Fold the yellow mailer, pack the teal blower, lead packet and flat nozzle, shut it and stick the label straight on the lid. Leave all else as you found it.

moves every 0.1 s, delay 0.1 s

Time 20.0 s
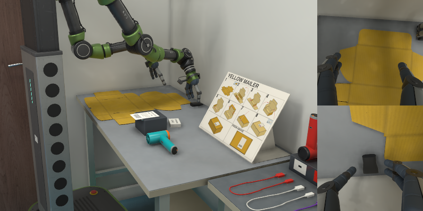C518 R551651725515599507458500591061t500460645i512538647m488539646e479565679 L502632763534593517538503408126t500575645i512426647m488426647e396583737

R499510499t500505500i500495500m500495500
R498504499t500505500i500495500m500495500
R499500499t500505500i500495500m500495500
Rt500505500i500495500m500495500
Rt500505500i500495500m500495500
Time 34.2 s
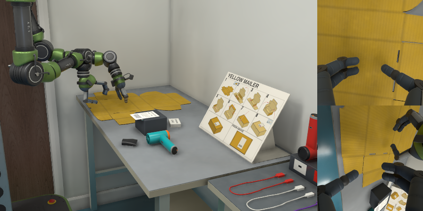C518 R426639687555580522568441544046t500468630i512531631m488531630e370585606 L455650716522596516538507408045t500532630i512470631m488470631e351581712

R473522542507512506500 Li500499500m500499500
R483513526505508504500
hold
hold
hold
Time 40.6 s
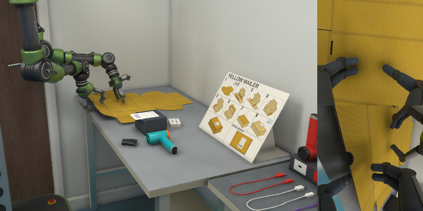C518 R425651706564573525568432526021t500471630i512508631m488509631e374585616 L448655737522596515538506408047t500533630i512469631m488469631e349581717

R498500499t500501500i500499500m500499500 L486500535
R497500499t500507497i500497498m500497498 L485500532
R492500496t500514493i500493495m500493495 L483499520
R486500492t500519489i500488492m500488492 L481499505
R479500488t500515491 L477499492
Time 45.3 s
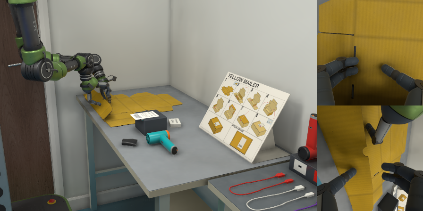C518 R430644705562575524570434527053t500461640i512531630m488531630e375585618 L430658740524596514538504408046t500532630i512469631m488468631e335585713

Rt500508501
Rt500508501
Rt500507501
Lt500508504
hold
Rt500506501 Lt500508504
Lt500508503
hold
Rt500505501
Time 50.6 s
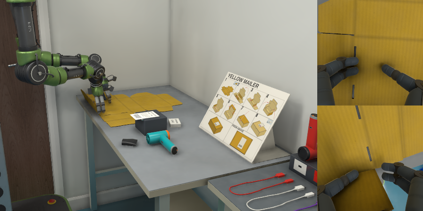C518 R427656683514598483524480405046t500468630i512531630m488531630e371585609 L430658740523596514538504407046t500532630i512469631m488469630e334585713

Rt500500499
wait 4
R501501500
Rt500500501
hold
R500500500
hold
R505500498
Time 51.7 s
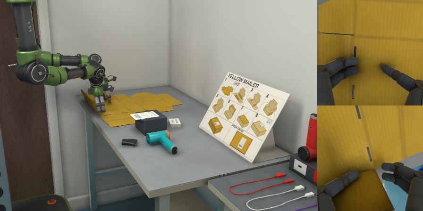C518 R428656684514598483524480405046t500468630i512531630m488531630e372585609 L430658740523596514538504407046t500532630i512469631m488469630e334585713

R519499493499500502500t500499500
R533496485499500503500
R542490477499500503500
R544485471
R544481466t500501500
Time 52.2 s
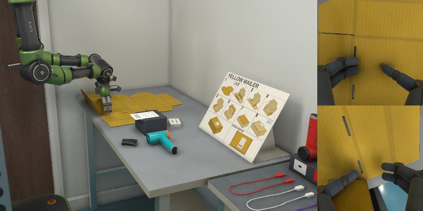C518 R440653677510598483525480405047t500467630i512531630m488531630e375585612 L430658740523596513537504407046t500533630i512469631m488469630e334585713

R545481471501499501500
R547485485504497503500
R550492504508495505500
R551497521512493506500
R551501530514492507500
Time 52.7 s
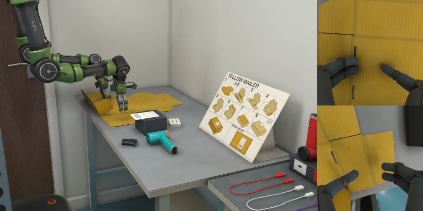C518 R460648673506599491530490405046t500468630i512531630m488531630e388583618 L430658740523596514538504407046t500533630i512469631m488469630e334585713

R549503535514492508500
R544507532513493507500
R533517525510495505500
R520522516507497503500
R509518507
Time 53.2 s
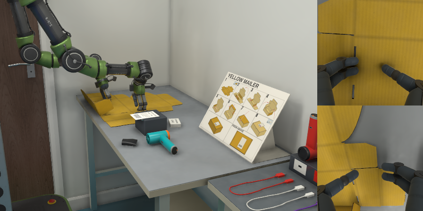C518 R477653685497600508539509408046t500468630i512531630m488531630e411574628 L430658740523596513537504407046t500532629i512469631m488469630e334585713

Lt500510504
hold
hold
R499505501
R499509501500500501500
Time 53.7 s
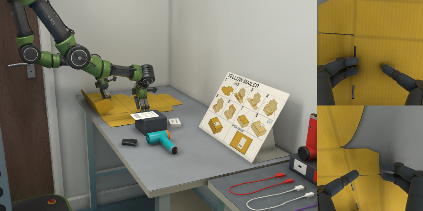C518 R478655686497599509539510409046t500468630i512531630m488531630e413573629 L430658740523596514537504407046t500532629i512469631m488469630e334585713

R499512502500499501500
R499511502
R498509505
R497505507
R497501507
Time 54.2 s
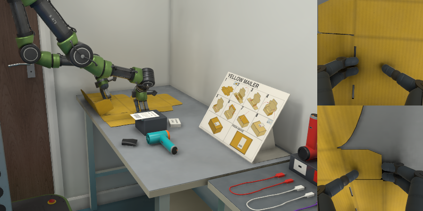C518 R477659687496599509540510409047t500468630i512532630m488532630e416571631 L430658740523596514537504407046t500532629i512469631m488469630e334585713

R497500505501500500500m500500501
R498497503503500501500i500498501m500498501
R499492502505500502500
R499488502507500504500i500496500m500496500
R498484503509500504500m500495500
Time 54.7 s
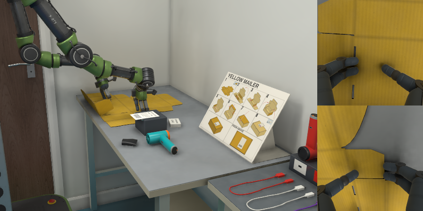C518 R477657688494599514540515409050t500468630i512535632m488535632e415572630 L430658740523596514537504407046t500532629i512469631m488469630e334585713

R498481504509500504500i500494499m500494499
R496478507509499504500
R495476510509499504500i500493498m500493498
R493475514509500504500i500492498m500492498
R491475518510500505500i500491498m500491498
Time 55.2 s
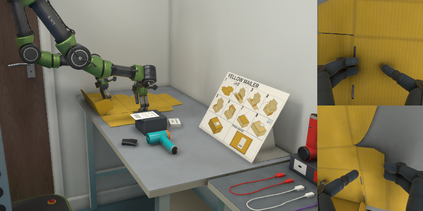C518 R476648690489596526538528412050t500468630i512535631m488535631e414573627 L430658740523596514537504407046t500532629i512469631m488469630e334585713

R491477520511500505500i500491498m500491498 Lt500511505
R494482511507499503500
R500490499501499501500i500494500m500494500
R505505487497500499500 Lt500511505
R509517480496500499500i500503501m500503501
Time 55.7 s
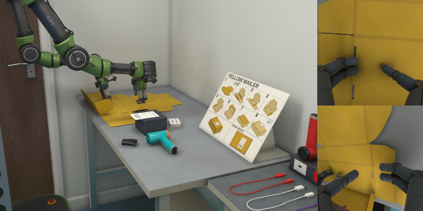C518 R475641693486594532538535414041t500468630i512526629m488526629e413574627 L430658740523596513538504407047t500533629i512469631m488469630e334585713

R508528480497500499500i500505501m500505501
R507532483498500499500i500505501m500505501
R504534490
R502532498499500499500
R498516512498500499500 Lt500511504
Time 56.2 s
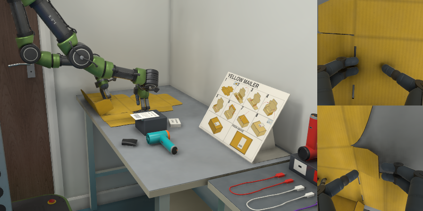C518 R477654687487595529538532413046t500468630i512531630m488531630e419571627 L430658740523596514537504407046t500532630i512469631m488469630e334585713

R496497526497500499500
R494479533495500498500
R493470533493500497500
R490470533492500496500
R486476536493500496500
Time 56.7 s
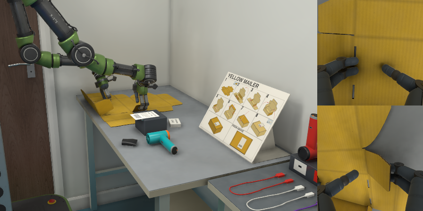C518 R475648699490597521539524411046t500468630i512531631m488531631e415571632 L430658740523596514537504407047t500533630i512469631m488469630e334585713

R483486540494500497500
R482496542495500498500
R482507541496500498500
R483517538497500498500
R485523530498500499500
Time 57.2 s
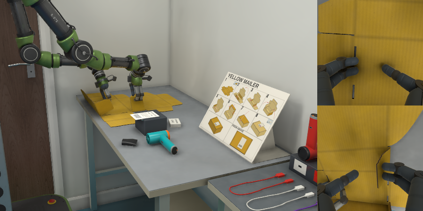C518 R468647716494599514540515409047t500468630i512532631m488531631e414569642 L430658740523596514537504407047t500533630i512469631m488469630e334585713

R489524522
R493522514
R496519509 Lt500510505
R498513504
hold
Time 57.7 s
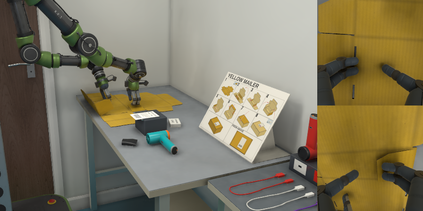C518 R465656722494599513540514409046t500468630i512531630m488531630e418562650 L430658740523596513537504407047t500533630i512469631m488469630e334585713

Lt500510504
Ri500500501 Lt500510504
hold
R500500498m500500501
R503486491i500500502
R507470482
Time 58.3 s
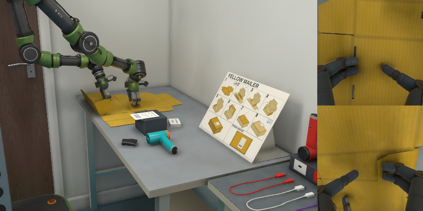C518 R465655722494599513540514409046t500468630i512531631m488531630e418563649 L430658740523596513537504407046t500533630i512469631m488469630e334585713

R512460470
R514460460
R513464452498500499500i500500499 Lt500509504
R509467448496500499500
R502473445495500498500
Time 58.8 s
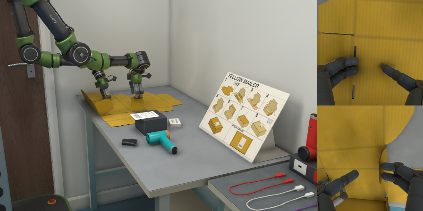C518 R470639706495599512540513409046t500468630i512531631m488531631e410573635 L430658740523596513537504407046t500533629i512469631m488469630e334585713

R495480443495500499500
R487489441496500499500
R481497441497500499500
R477504442497500499500
R477508443
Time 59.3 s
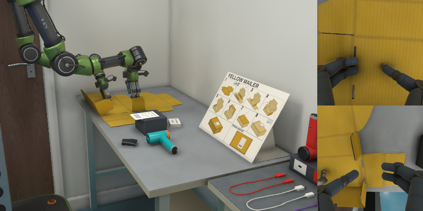C518 R465634681497600507540507409046t500468630i512531631m488531631e397581622 L430658740523596513537504407046t500533629i512469631m488469630e334585713

R479515444497500499500
R482522446497500499500
R485530451497500499500
R488535457497500500500
R492539469497500500500
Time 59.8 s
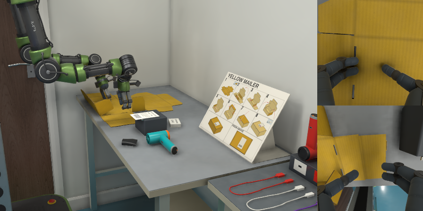C518 R457644659499600504540504408046t500468630i512531631m488531631e384584613 L430658740523596514538504407046t500533629i512469631m488469630e334585713

R496539482
R498529493
R499516498
hold
hold
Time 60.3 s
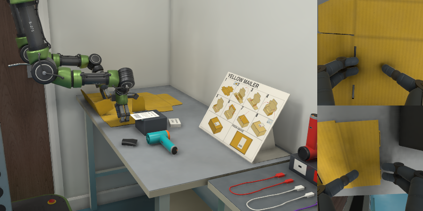C518 R456655654499600502540502408046t500468630i512531631m488531631e383585612 L430658740523596514537504407046t500532629i512469631m488469630e334585713

hold
R503504502502500500500
R506508503505500501500
R508511504506500502500
R508511504506500503500
R504508507504500502500
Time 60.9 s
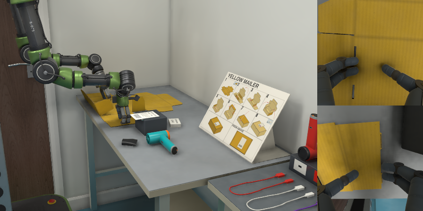C518 R458658655497600507540507409046t500468630i512531631m488531631e386584613 L430658740523596514538504407046t500532629i512469631m488469630e334585713

R500505509
R497501509501500500500
R497500508
R498496506503500501500
R499491504506499502500i500495500m500495500
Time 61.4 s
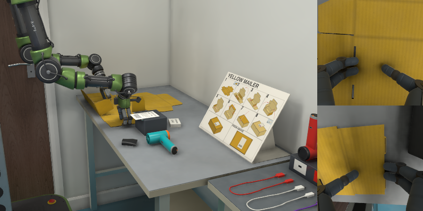C518 R458659657496600509540510409051t500468630i512535631m488536631e387584613 L430658740523596514538504407046t500532629i512469631m488469630e335585713

R499486504509499504500i500494499m500493499
R498481504511500505500i500492498m500492498
R497477507511500505500i500491498m500491498
R496474510510500504500i500490498m500489498
R493473515510499504500i500489497m500488497 Lt500511505
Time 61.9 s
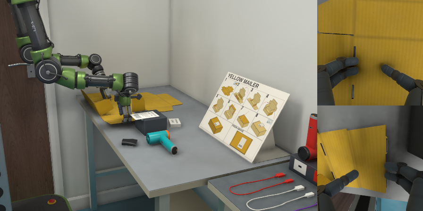C518 R458652658491597522539523411052t500468630i512537632m488537632e388584612 L430658740523596514537504407045t500532629i512469631m488469630e335585713

R491472519510499504500i500488497m500487497
R489475525510499505500i500487497m500487497
R487480527509499504500i500488498m500488498
R488486515504499502500m500491499 Lt500512505
R491492497499500500500m500496501 Lt500512504
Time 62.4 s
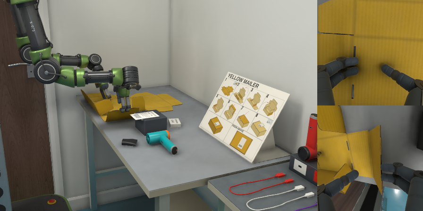C518 R455640666486593533538536415040t500468630i512525628m488525628e386584612 L430658740523596514538504407046t500532630i512469631m488469630e334585713

R494504479496500499500i500503502m500503502
R496518469496500498500i500507502m500507502
R496529466i500507502m500507502
R496534469498500499500i500505501m500505501 Lt500510504
R497537479
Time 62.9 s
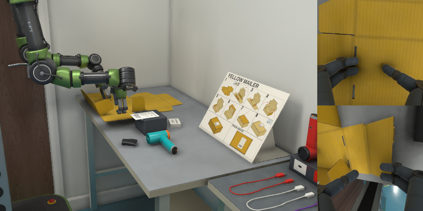C518 R452646657488595530538532413044t500468630i512529630m488529630e382585611 L430658740523596514538504407047t500533630i512469631m488469630e334585714

R499537491 Lt500510504
R504527508
R509513521501500500500
R510499532503500500500
R507492536505500499500
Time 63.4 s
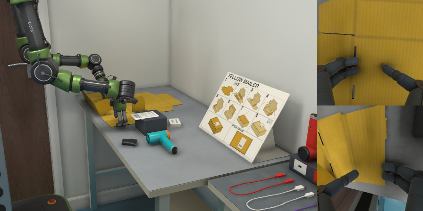C518 R453657657488595529538532413046t500468630i512531630m488531630e387584612 L430658740523596514538504407047t500533629i512469631m488469630e334585713

R500488535506500498500 Lt500510505
R494486532506500497500m500501500
R490480526503500495500
R490474522500500493500
R490469520497500493500
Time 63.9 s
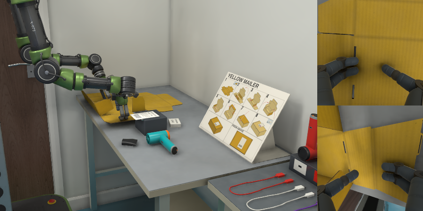C518 R453651671492593535540536415046t500468630i512531631m488531630e383585612 L430658740523596514537504407046t500532629i512469631m488469630e334585713

R490468522496501495500
R489469526496501496500
R487472529496501498500 Lt500510504
R486476532497500498500
R485481534498500499500
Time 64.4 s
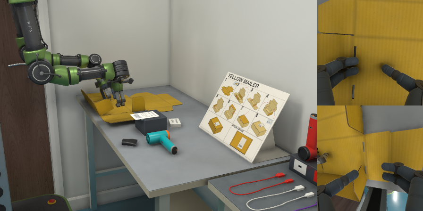C518 R448638681499596529541527413046t500468630i512531631m488532630e379585612 L430658740523596514537504407046t500532630i512469631m488469630e334585713

R485486534
R486491532
R487495529501500501500
R489498526
R492500517
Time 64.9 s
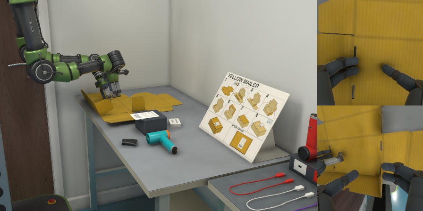C518 R442633695499596528541526413046t500468630i512531631m488532630e380585615 L430658740523596514537504407046t500533630i512469631m488469630e334585713

R496501509501500500500
hold
R500500500
hold
R501500496
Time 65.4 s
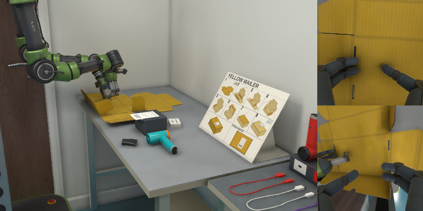C518 R440633698499596529541527413046t500468630i512531631m488532630e380585615 L430658740523596514537504407046t500533630i512469631m488469630e334585713

R505505480500500502500
R509510462500500503500
R512513448499500504500
R512514443499500504500
R513514442499500504500
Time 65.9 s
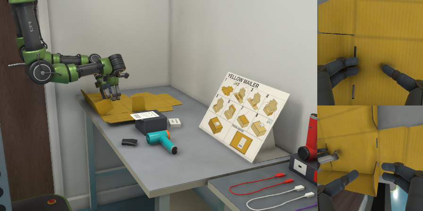C518 R444637683495596529540528413046t500468630i512531631m488532630e377585612 L430658740523596514537504407046t500533630i512469631m488469630e334585713

R513515442499500504500
R513515442498500504500
R513516444498499504500 Lt500509504
R513522451499499503500
R513530461500500503500
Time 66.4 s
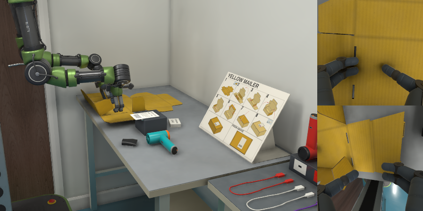C518 R449643659490595528539530413046t500468630i512531631m488532630e379585610 L430658740523596514538504407046t500533630i512469631m488469630e334585713

R509538476500500502500
R506539491
R505529508500500500500
R509514522501500500500
R509500532504500500500
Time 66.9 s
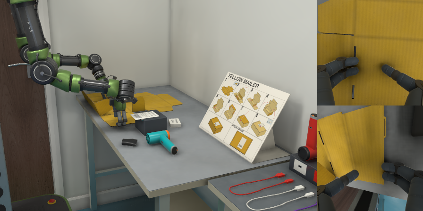C518 R453657656488595529538532413046t500468630i512531630m488531630e385584611 L430658740523596514538504407046t500532629i512469631m488469630e334585713

R507492536505500499500
R500489535506500498500
R494486532505500497500m500500501
R491480526503500495500
R490474522500500493500
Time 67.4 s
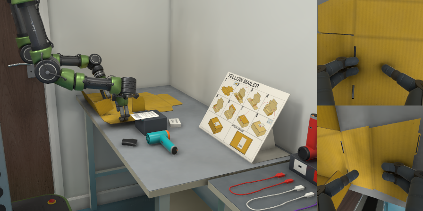C518 R453652670490593535539536415046t500468630i512531631m488532631e385584613 L430658740523596514537504407046t500532629i512469631m488469630e334585713

R490469520498500493500
R490468522496501494500
R488469526495501496500
R487472529495501497500
R485476532
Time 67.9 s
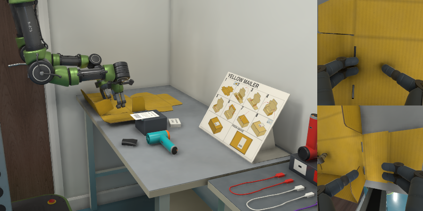C518 R449639680499596529541527413046t500468630i512531631m488532631e379585612 L430658740523596514538504407046t500532629i512469631m488469630e334585713

R485481534498500499500
R485486534
R486490533500500500500
R487495529502500501500
R489499525
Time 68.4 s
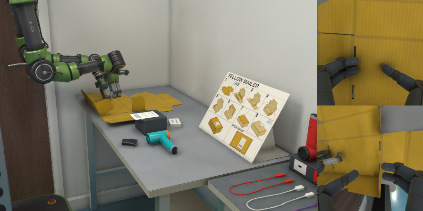C518 R442633694499596528542525413046t500468630i512531631m488532631e379585614 L430658740523596514537504407046t500532629i512469631m488469630e334585713

R492500517
Lt500510505
hold
hold
hold
R505505479500500502500
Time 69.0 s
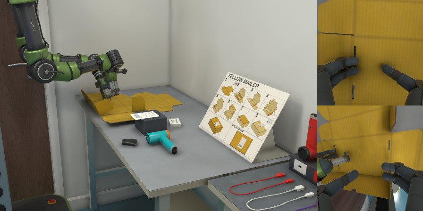C518 R440633699499596529541527413046t500468630i512531631m488532631e380585615 L430658740523596514537504407046t500532630i512469631m488469630e334585713

R510509458500500503500
R514513442499500504500
R515513438499500504500 Lt500510504
R515513438499500504500
R515513437499500504500
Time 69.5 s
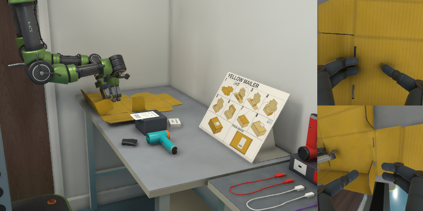C518 R445637680495596529540529413046t500468630i512531631m488532631e377585611 L430658740523596514537504407046t500532630i512469631m488469630e334585713

R514514437498500504500
R514515439498500504500
R512523448
R510533460500499503500
R506541477
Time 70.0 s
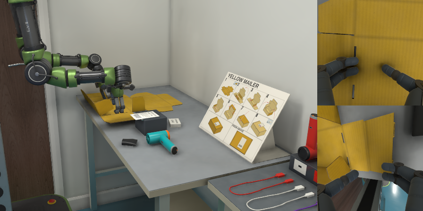C518 R450644655490595528538530413046t500468630i512531631m488532631e380585610 L430658740523596514537504407046t500532630i512469631m488469630e334585713

R504542490
R501530498
R500515500
hold
hold
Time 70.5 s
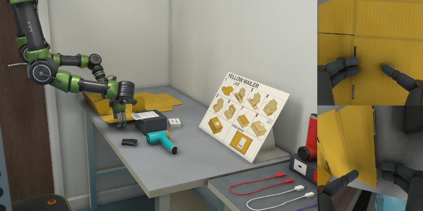C518 R452657651488595529539531413046t500468630i512531631m488532631e383585610 L430658740523596514537504407046t500532630i512469631m488469630e334585713

hold
R501500508
R503500516
R506499525502500500500
R507497529503500500500
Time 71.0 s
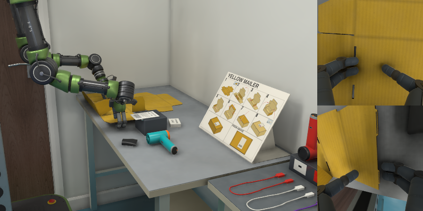C518 R452657654488595528539531413046t500468630i512531631m488532631e385584611 L430658740523596514538504407046t500532630i512469631m488469630e334585713

R507493532505500500500
R505490533505500499500
R498487532506500498500
R493485530505500497500
R490479524502500495500
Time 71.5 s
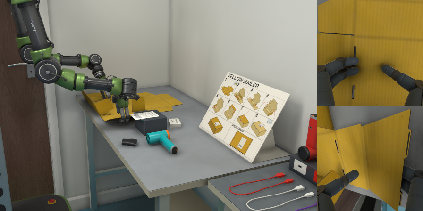C518 R454654667489593534539536415047t500468630i512532631m488532631e386584613 L430658740523596514537504407046t500532629i512469631m488469630e334585713

R490474520499501493500
R490469520496501493500m500499499
R489468523495501495500i500497499m500498499
R488470527495500497500
R486473530496500498500i500496499
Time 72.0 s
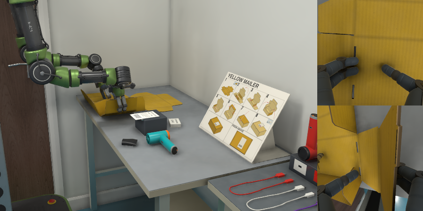C518 R450642676497595531541530414048t500468630i512533631m488533631e379585612 L430658740523596514537504407046t500532629i512469631m488469630e335585713

R485478532497500498500m500497500
R485482533
R485488533
R486492532i500498500
R487496529501500501500i500499500
